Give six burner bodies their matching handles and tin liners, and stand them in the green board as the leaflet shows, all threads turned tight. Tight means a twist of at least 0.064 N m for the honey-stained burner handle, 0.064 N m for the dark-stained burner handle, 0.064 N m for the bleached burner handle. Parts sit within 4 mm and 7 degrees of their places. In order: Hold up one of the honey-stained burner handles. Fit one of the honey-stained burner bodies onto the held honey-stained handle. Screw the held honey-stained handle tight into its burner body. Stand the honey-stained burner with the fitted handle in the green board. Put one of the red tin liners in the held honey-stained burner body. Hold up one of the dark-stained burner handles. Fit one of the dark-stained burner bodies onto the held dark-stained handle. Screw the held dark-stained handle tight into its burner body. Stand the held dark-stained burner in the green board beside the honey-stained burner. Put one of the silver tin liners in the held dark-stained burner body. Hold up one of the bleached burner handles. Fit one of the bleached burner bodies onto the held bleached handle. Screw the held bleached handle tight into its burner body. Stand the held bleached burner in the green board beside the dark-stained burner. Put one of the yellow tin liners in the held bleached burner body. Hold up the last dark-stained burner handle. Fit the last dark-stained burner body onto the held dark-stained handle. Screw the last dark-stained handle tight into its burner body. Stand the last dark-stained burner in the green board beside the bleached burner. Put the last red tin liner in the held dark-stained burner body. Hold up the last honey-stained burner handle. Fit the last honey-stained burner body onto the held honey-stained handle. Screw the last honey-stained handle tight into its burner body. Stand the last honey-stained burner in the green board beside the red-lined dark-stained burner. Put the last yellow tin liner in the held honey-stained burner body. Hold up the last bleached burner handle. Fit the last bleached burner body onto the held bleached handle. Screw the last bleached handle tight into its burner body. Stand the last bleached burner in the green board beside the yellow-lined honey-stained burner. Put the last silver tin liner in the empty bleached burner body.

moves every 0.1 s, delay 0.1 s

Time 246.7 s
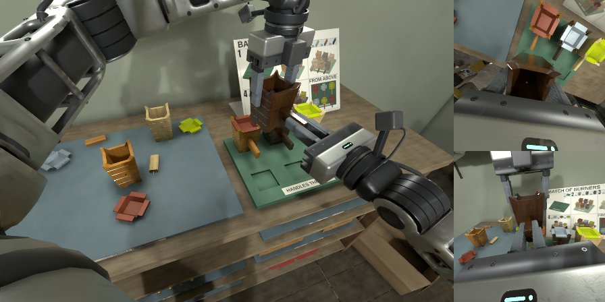C545 R536563332449501586586500551013e603584228 L527561347499600499587501550071e459521328 E526545

R499500500470500551500
R499500500470500552500
R499500500470500552500
R499500500469500552500
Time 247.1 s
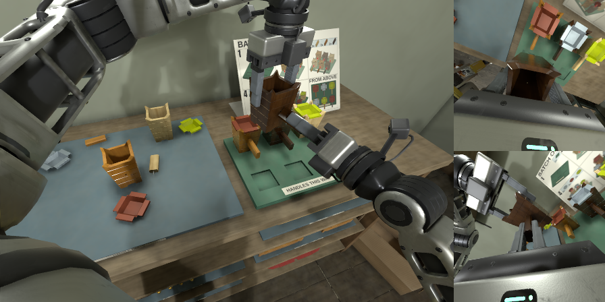C545 R536563332449501586554578531013e591594226 L527561346499600499587501550071e459521328 E526545

R499500500469500552500e462516499
R499500500470500552500
R499500500470500551500
R499500500470500551500
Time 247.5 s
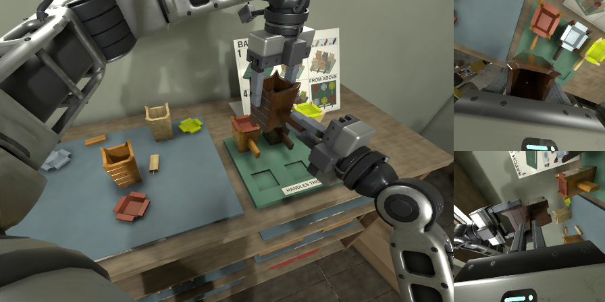C545 R536563332449501586482598488013e573602225 L527561346499600499587501550071e459521328 E526545

R499500500471500548500
R499500500482499531500
hold
R499500500499499502500
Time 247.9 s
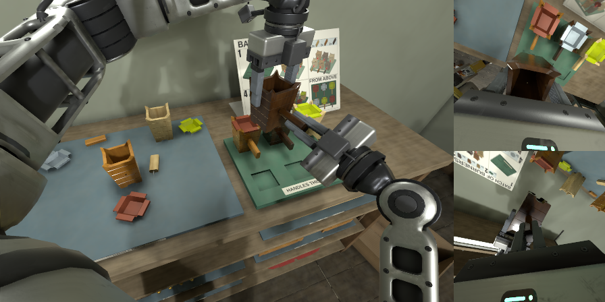C545 R536563332449501586435565461013e557604226 L527561346499600499586501550071e459521328 E526545

hold
R499499500
R499499500500499499521
hold
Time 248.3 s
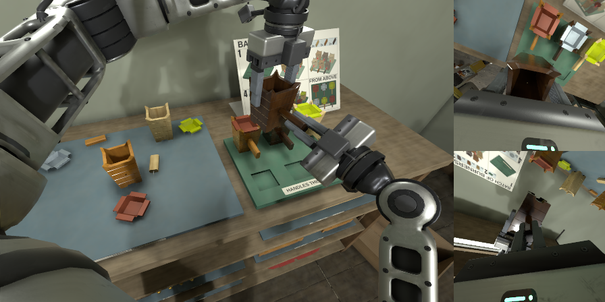C545 R536563332449501586434564460013e557604226 L527561347499600499586501550071e459521328 E526545

R500500500
hold
R501500500503500497500
R500500500513500479500
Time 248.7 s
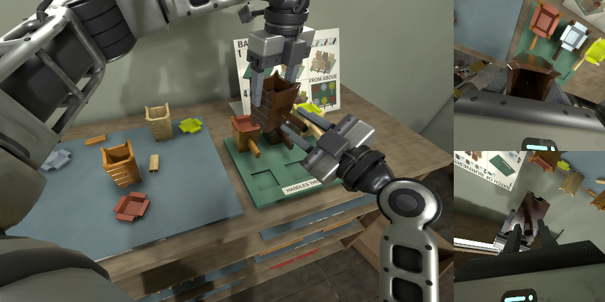C545 R535563332448501586435565460034e557604226 L527561347500600499587501550071e459521328 E526545

R500500500524500459500
R500500500530500450500
R500500500532499449500
R500500500532499448500
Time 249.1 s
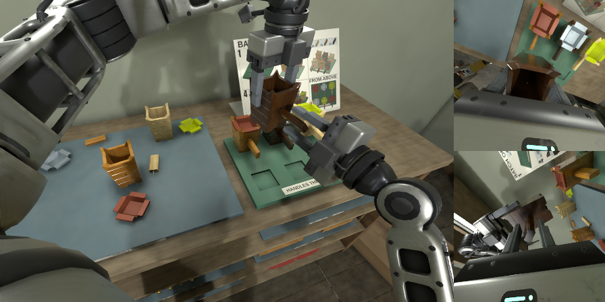C545 R535563332448500586494600496034e574602225 L527561347500600499587501550071e459521328 E526545

R500500500531500448500
R500499499531500448500
R500499499531499448500
R500500500531499448500
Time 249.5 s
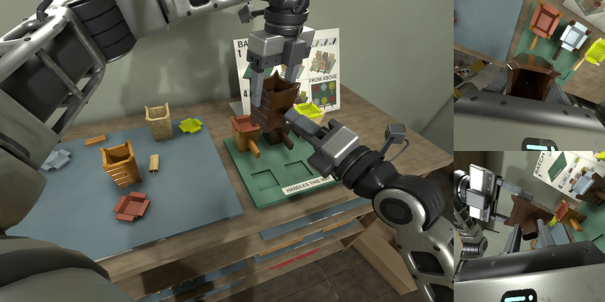C545 R535563332449501586557575534034e587596226 L527561347500600499587501550071e459521328 E526545

R500501500531499449500
R500500500531499449500
R500500500531500448500
R500500500531500448500
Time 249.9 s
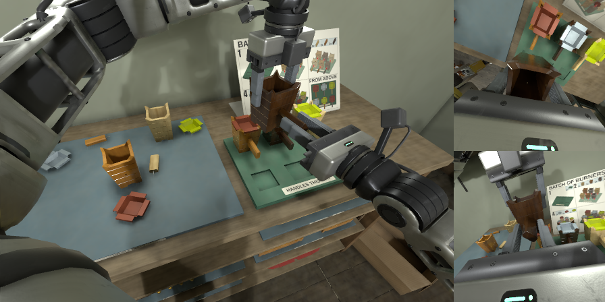C545 R535563333448500586585495552034e601586228 L527561347500600499587501550071e459521328 E526545

R500500500531499449500
R500500500531499449500
R500500500531500449500
R500499499531500449500
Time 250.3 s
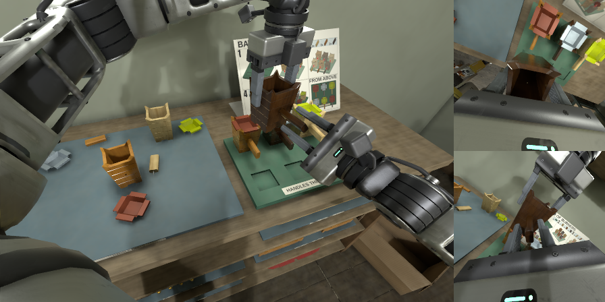C545 R535563333448500586541413525034e610575231 L527561347500600499587501550071e459521328 E526545

R500500499531500449500
R500500500531500448500
R500500501531499448500
R500500500531499449500
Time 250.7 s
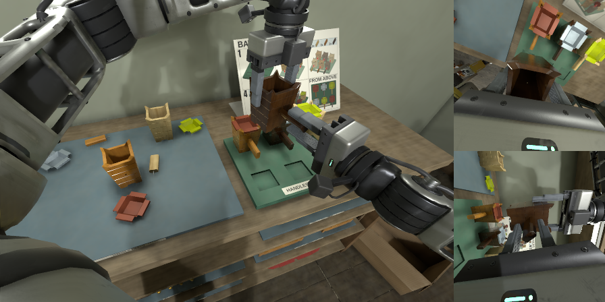C545 R535563332448500586476404486034e613569233 L527561347500600499587501550071e459521328 E526545

R500500500531500449500
R500500500531500449500
R500500500531499449500
R500500500531499449500
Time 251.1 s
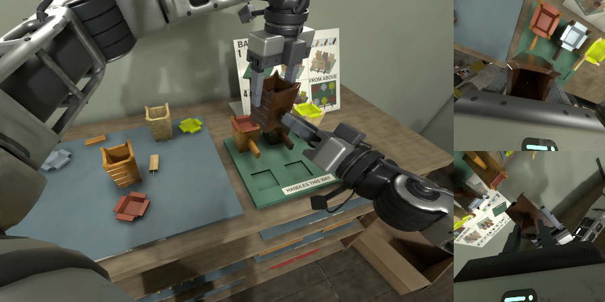C545 R535563332448500586421462452034e617559237 L527561347500600499587501550071e459521328 E526545

R500500500531500449500
R500500500531500449500e502466513
R500500500529500452466
R500499500518500470500
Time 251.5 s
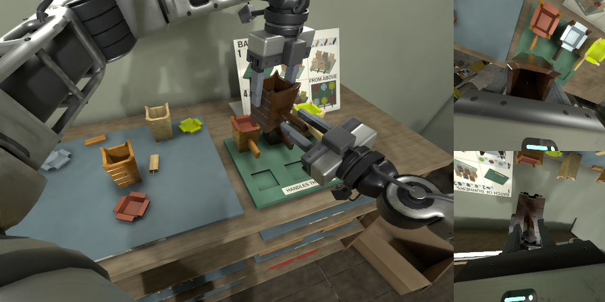C545 R535563332448500586425548454034e618547241 L527561347499600499587501550071e459521328 E526545

R500500500506500489500
hold
R499500500497500504500
R499500500486500522500
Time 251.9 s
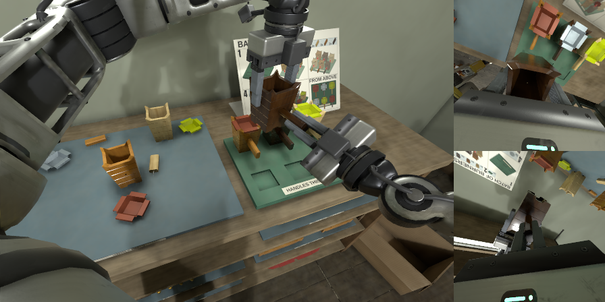C545 R535563332448500586435565460013e618541243 L527561347500600499587501550071e459521328 E526545

R499500500475500541500
R500501500470500550500
R500501500469500551500
R499500500468500551500
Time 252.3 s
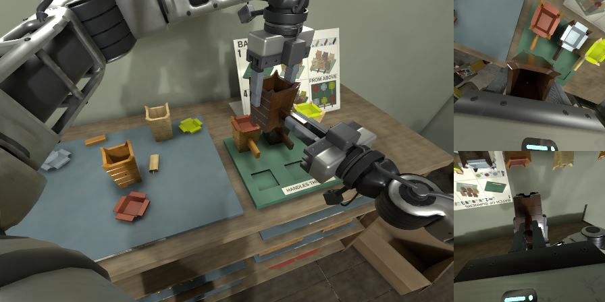C545 R535563333449500586414501449013e618551240 L527561347500600499586501550071e459521328 E526545

R499500499468499552500
R498500499468499552500
R498500500469499551500
R498500500469499551500
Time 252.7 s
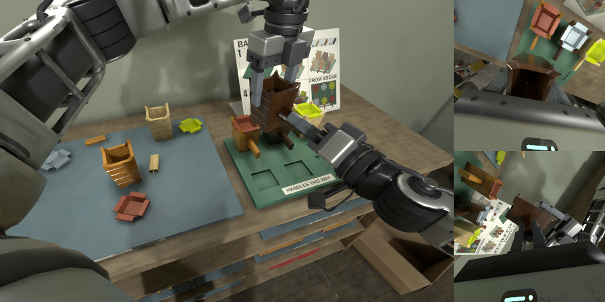C545 R536563333449500586446422468013e616562236 L527561346499600499586501551071e459521328 E526545

R498500499469499552500
R498500499469499552500
R498499499469499551500
R498499500470499551500
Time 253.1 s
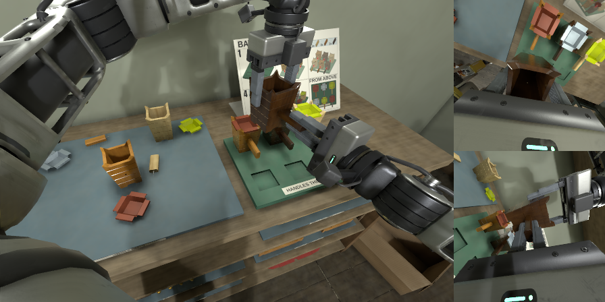C545 R536563333449501586527405517013e611573232 L527561346499600499586501550071e459521328 E526545

R498499500470499552500
R498499500470499552500
R498499499470499552500
R498499500470499552500
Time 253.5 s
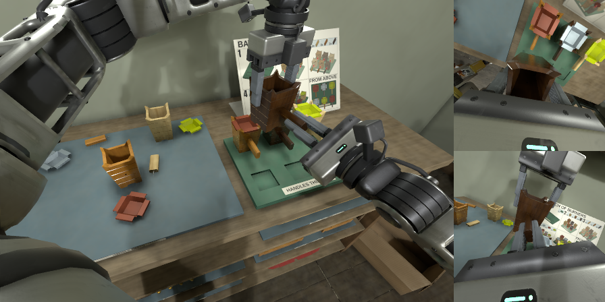C545 R535563333449501586577456546013e607580230 L527561347499600499586501550071e459521328 E526545

R498499500469499552500
R499499500469499552500e479519495
R499499500470500552500
R498499500470500551500
